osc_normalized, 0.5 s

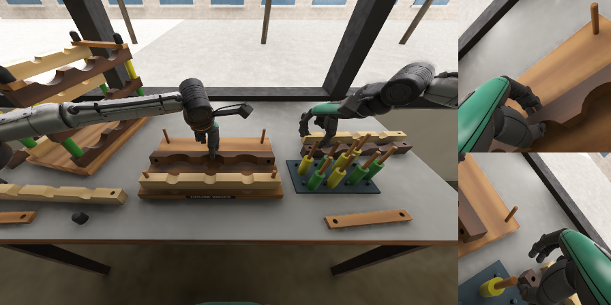R 567 -248 873, 0 0 -100, 90 43 0, 43, tips 15 17 124, 24 76 125, 6 76 125, -10 41 66, -22 39 59. L 560 50 820, -19 1 -98, -98 1 19, 14, tips 15 -32 124, 24 -61 125, 6 -61 125, -10 -42 56, -22 -41 51. Base. Head 0 30. Camera 202 0 1183, 70 0 -71, 0 -100 0

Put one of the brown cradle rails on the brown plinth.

[0.000, 0.000, 0.000, 0.000, 0.000, 0.000, 0.10, 0.000, 0.000, 0.000, 0.000, 0.000, 0.000, 0.000, 0.000, 0.000, 0.000, 0.000, 0.000, 0.000, 0.000, 0.000, 0.052, -0.003, -0.023, -0.001, 0.489, -0.001, 1.00, 0.000, 0.000, 0.000, 0.000, 0.000, 0.000, 0.000, 0.000, 0.000, 0.000, 0.000, 0.000, 0.000, 0.000, 0.000, 0.000, 0.000, 0.000, 0.000, 0.000]
